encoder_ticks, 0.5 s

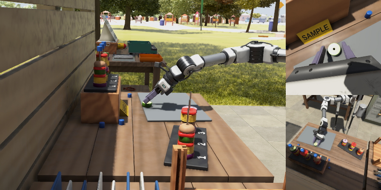R joints 70 91 -99 77 -122 49 53, 892 -398 45, 61 -36 -71, -51 -86 0, 53. Torso joints 571. Base. Camera 1359 780 403, -34 -90 -26, -94 34 3
2840,3083,927,2922,661,2609,2652,53,571,0,0,2048

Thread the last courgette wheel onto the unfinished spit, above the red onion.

2839,3071,920,2919,647,2601,2659,53,571,0,0,2048
